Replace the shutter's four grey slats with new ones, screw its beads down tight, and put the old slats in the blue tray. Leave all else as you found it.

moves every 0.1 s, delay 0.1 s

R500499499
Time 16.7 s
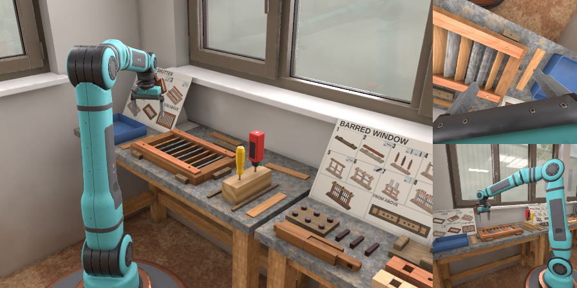C524 R428657673500600500402500518110

R503498497
R508497493500501500496
R518495485500503500500
R530492475500505500497
R543489465500507500500
R552487458500509500496
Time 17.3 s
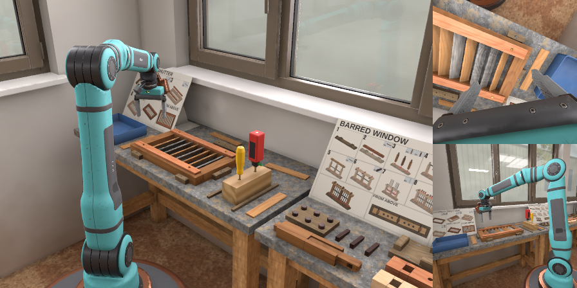C524 R433656669500600500402500520103

R558485454500510500500
R561485451500510500496
R562485451500510499500
R563485450500510499496
R562485450500510499500
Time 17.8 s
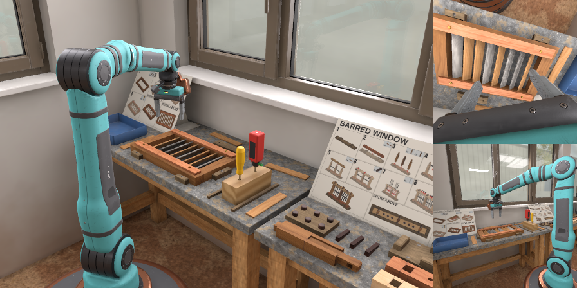C524 R455651652499600500406499533095

R563485450500510499497
R563484450499510499500
R563485450499511499496
R562485450499510499500
R562485450500510499496
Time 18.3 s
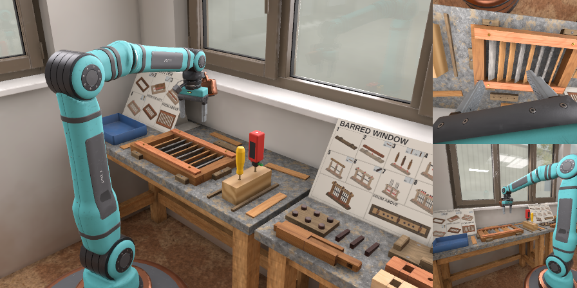C524 R481646632499600500411499546084

R562484450500510499500
R563484450499510499496
R563485450499511499500
R563485450499510499497
R562485450499510499500
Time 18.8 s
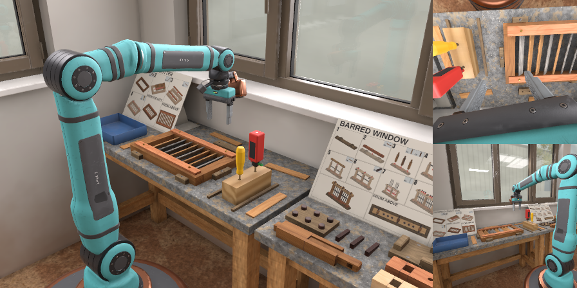C524 R506640613499600501419499558076

R562485450499510499497
R559489453499510499500
R553496458500509499500
R539504468500506499500
R524512480499504499500
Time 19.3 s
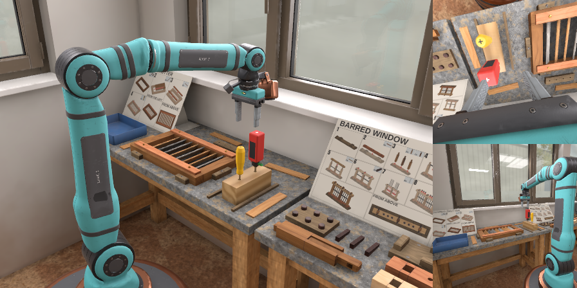C524 R530635594500600500428499569070

R511512490
hold
R500503499500500500500
hold
hold
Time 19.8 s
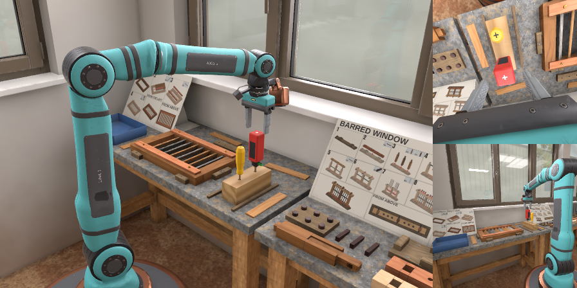C524 R536639589500600500430500572070

hold
hold
hold
R498498499
R498497499
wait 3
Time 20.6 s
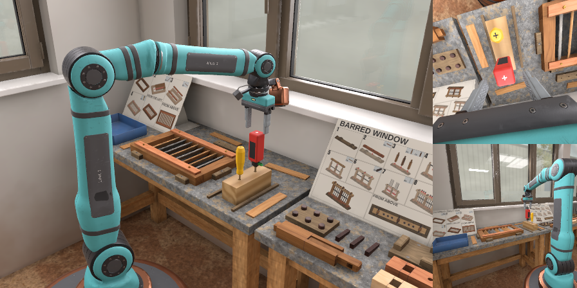C524 R536639590500600500430500572070

R498504499
R498512499
R498526499500499500500
R499539499500498500494
R499546499
R499547499
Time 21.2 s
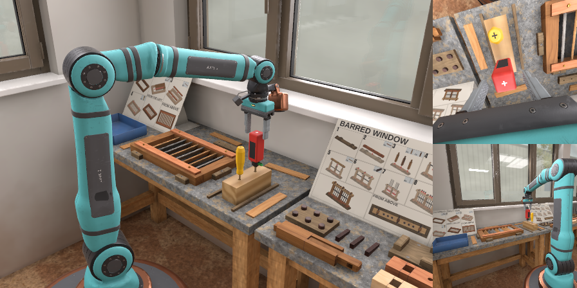C524 R536646589500600500430500571064

R499538499
R499528500
R499515499
R499506499500500499497
R499501499500500499497
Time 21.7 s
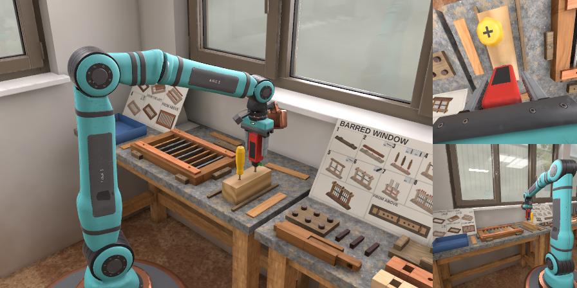C524 R536661589500600500429500570063

hold
hold
R499499500500500500460
R499498500500500500460
R499498499500500500460
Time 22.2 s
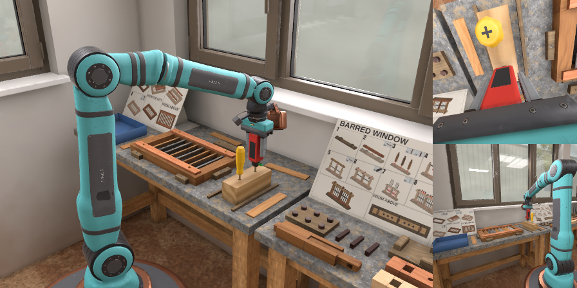C524 R536662589500600500429500570042

R499498499500500500490
R499498499500500500490
R499498499500500500490
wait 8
R499491499
R499482499
R499466499
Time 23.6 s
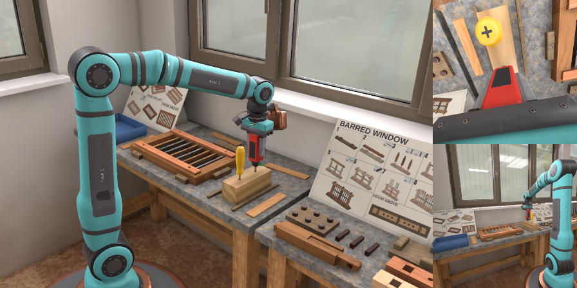C524 R536662589500600500429500570042

R499453499
R499446499
R498448502
R492460514
R485474530
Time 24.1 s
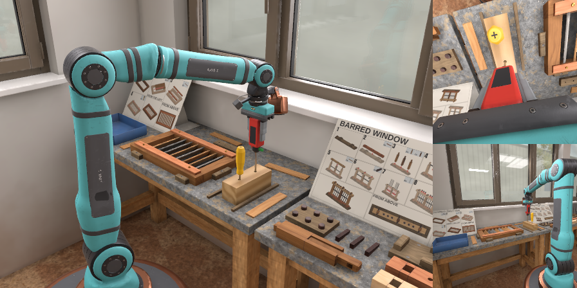C524 R536645589500600500429500570042

R476489549
R470500563
R466506571
R465508575
R464508576
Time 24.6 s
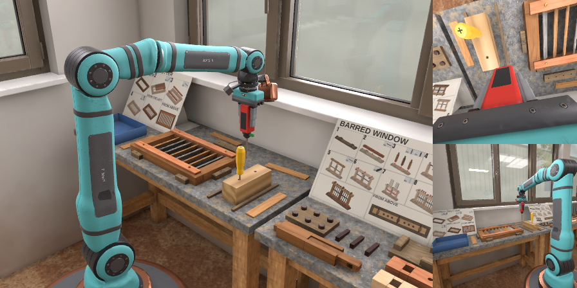C524 R526641611500600499429501570042

R464509575
R466509571
R469509563
R477510546
R485512527
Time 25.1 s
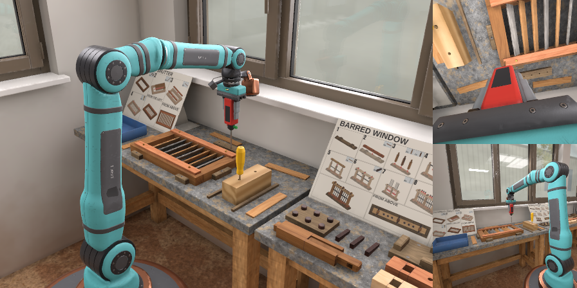C524 R514645638500600499429501570042

R493509512
R497505504
hold
hold
hold
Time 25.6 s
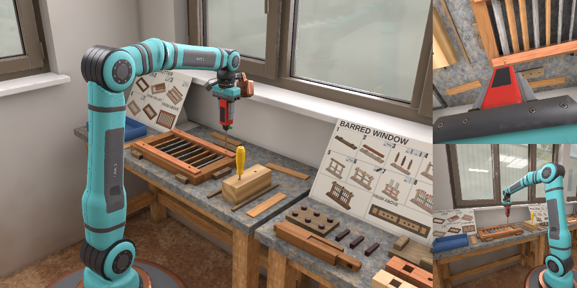C524 R510649645500600500429500570042

R499502499
R498507499
R498510500
R498510500
R499506500
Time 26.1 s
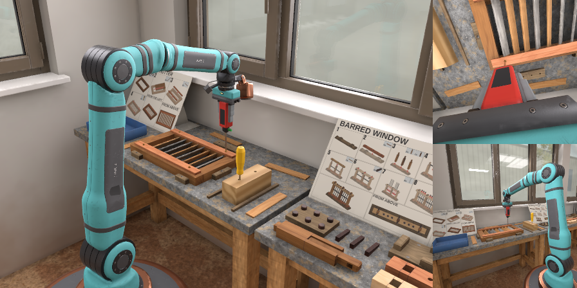C524 R510651645500600500429500570042

hold
hold
hold
hold
hold
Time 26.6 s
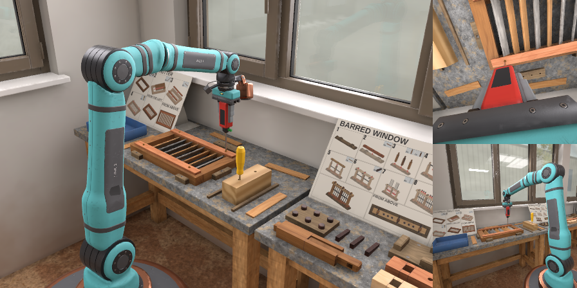C524 R510651645500600500429500570042

hold
hold
R499505499
R499505499
R499505499
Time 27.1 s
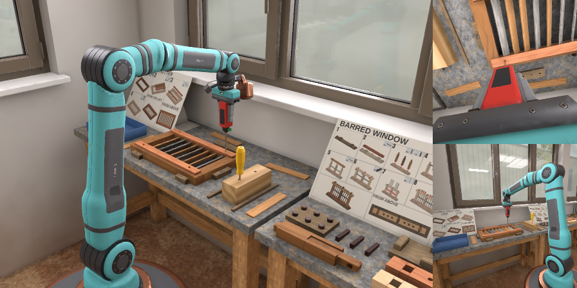C524 R510651645500600500429500570042

hold
R500505500
hold
R499505499
hold
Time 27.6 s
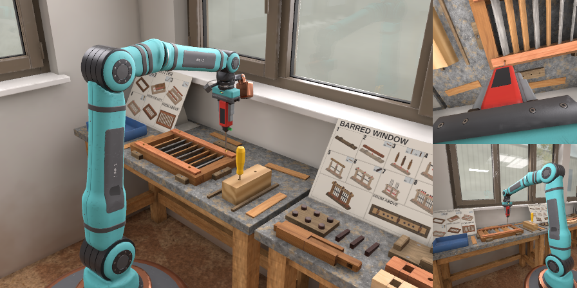C524 R510650645500600500429500570042

R499506499
R499506499
R499506500
hold
hold
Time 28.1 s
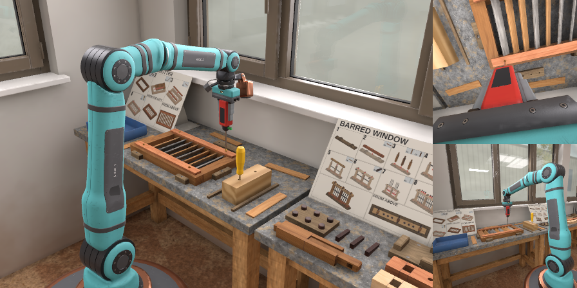C524 R510649645500600500429500570042

R499507499
hold
hold
hold
hold
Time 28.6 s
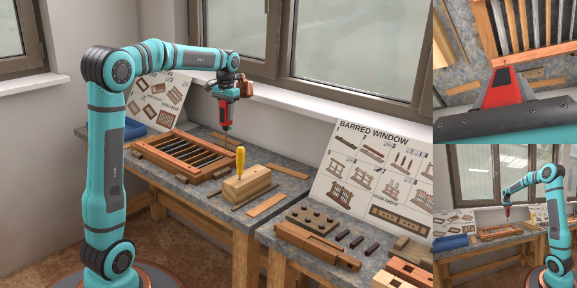C524 R510649645500600500429500570042

hold
R499499499
R499492500
R497489502
R493488504
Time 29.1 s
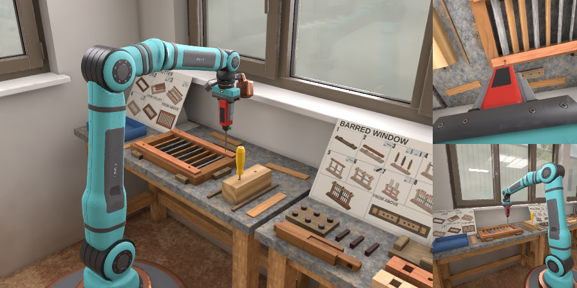C524 R510649645500600499429501570042

R490490508
R486494512
R478496521
R469497530
R459496541
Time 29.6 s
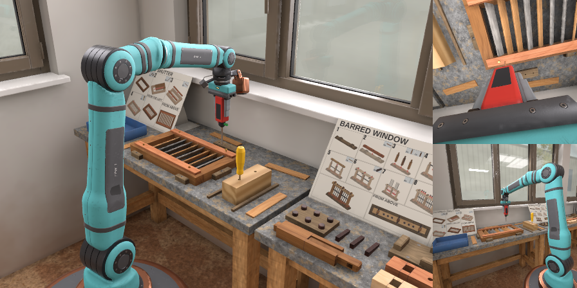C524 R505647650500600499429500570042

R451496548
R446497553
R445497555
R444497555
R444497555
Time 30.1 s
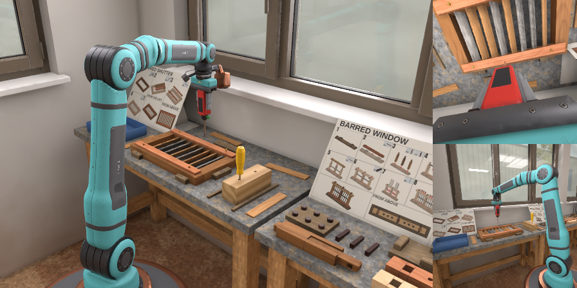C524 R483646672500600499429501570042

R444497555
R445496554
R449497550
R455499544
R468504531
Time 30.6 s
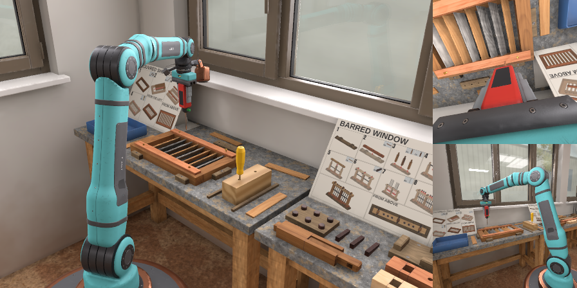C524 R464646691500600499429501570042

R481508518
R492507508
R497503502
hold
hold
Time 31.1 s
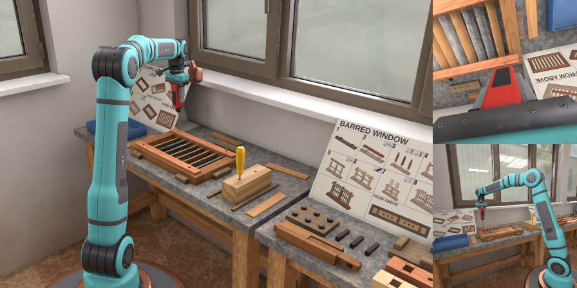C524 R457649698500600500429500570042

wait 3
R500498499
hold
hold
R500503500
R500507500
R500511500
R500510500
R500507499
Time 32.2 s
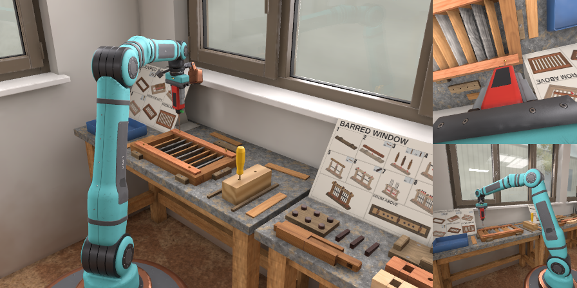C524 R458651698500600500429500570042

hold
hold
hold
hold
hold
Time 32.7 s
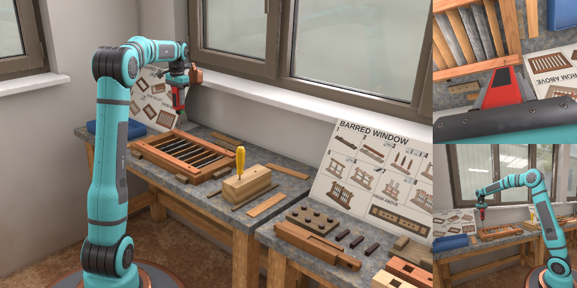C524 R458651698500600500429500570042

hold
R500506500
hold
hold
R500507499
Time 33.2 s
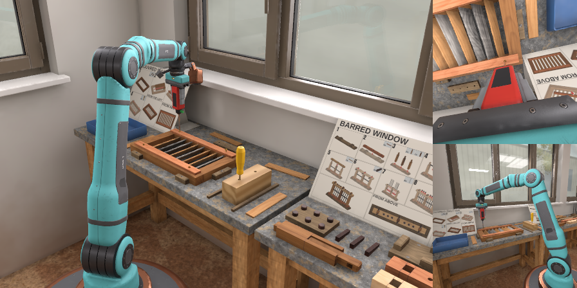C524 R458651698500600500429500570042

R500507499
R500507499
R500507499
R500507500
R500507500
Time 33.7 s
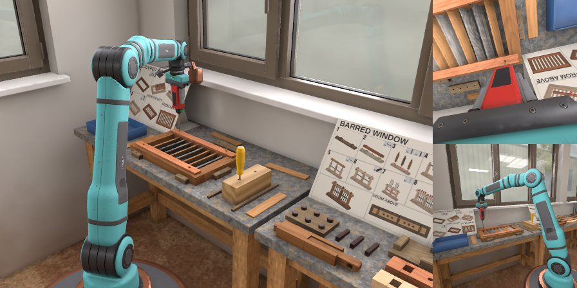C524 R458650698500600500429500570042

R500507500
hold
R500507499
hold
hold
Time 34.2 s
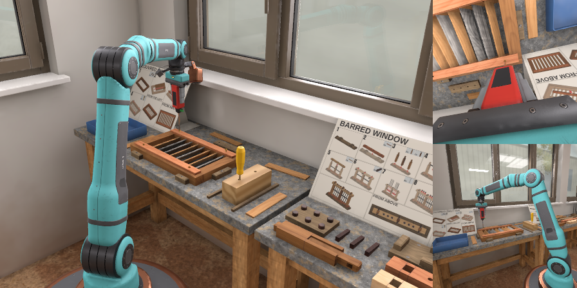C524 R458649698500600500429500570042

hold
hold
hold
hold
hold
